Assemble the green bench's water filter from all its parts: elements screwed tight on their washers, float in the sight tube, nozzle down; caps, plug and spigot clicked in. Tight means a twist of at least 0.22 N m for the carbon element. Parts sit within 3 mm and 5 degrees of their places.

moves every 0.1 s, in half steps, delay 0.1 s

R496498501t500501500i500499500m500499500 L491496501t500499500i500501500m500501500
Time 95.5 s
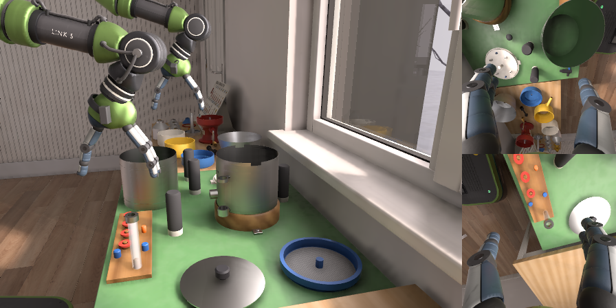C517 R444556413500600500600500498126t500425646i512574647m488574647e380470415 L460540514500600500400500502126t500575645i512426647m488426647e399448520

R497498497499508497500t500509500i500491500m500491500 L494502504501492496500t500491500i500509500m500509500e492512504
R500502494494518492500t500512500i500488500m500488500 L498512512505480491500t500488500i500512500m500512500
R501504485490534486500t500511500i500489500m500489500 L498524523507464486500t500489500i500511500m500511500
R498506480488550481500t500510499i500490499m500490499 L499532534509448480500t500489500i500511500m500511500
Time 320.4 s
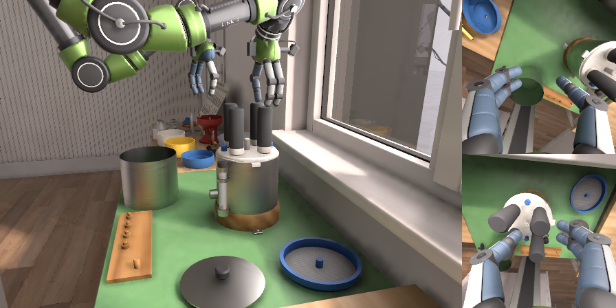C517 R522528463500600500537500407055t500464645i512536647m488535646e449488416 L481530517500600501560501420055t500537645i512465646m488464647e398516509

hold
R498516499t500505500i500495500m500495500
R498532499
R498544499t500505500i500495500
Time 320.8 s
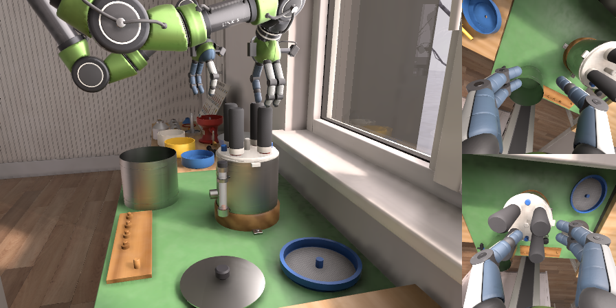C517 R522530463500600500537500407051t500466645i512534647m488534646e449488416 L481530517500600501560501420055t500537645i512465646m488464647e398516509

R498542499t500505500i500495500m500495500
R498530499t500505500i500495500m500495500
Rt500505500i500495500m500495500
Rt500505500i500495500m500495500
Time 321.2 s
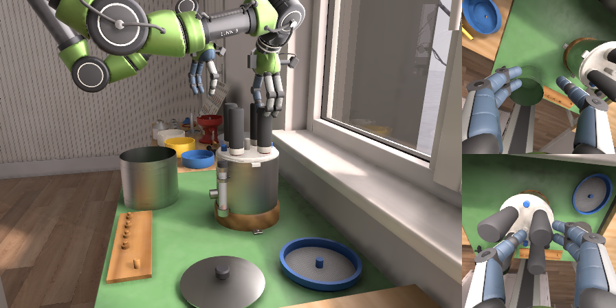C517 R522536463500600500537500407039t500472645i512528647m488528646e448489416 L481530517500600501560501420055t500537645i512465646m488464647e398516509

Rt500505500i500495500m500496500
Rt500505500i500495500m500501500
Rt500501500i500499500m500499500
Rt500510497i500492498m500492498
Rt500519492i500484495m500483495
Rt500526488i500478492m500478493
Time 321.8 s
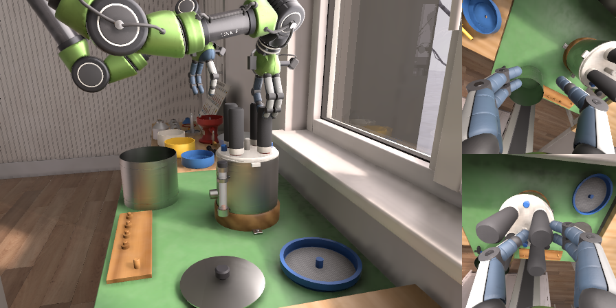C517 R522536463500600500537500407031t500477645i512525647m488525646e448489416 L481530517500600501560501420055t500537645i512465646m488464647e398516509

R498498499500506500500t500524489
R499500497500526500500t500524489i500478492m500478493
R499502497500550500500
R499504497501568498500
R499504497503576499500
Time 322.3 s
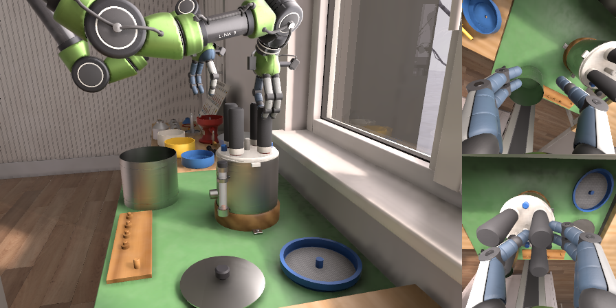C517 R522537463500600499527499404029t500478645i512523646m488525646e447491415 L481530517500600501560501420055t500537645i512465646m488464647e398516509

R499504497503572499500
R499504497502564501500
R496504499500544500500
Ri500481494
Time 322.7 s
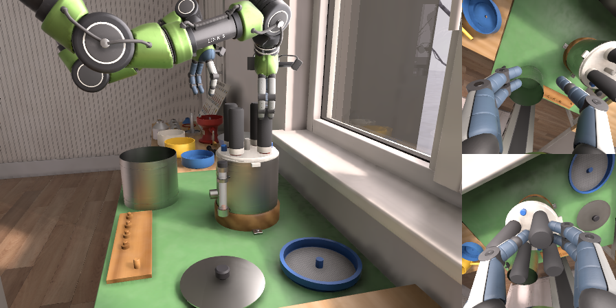C517 R523537463500600500489500401028t500479644i512522646m488525646e442497414 L481530517500600501560501420055t500537645i512465646m488464647e398516509

R494502500500512500500
hold
hold
hold
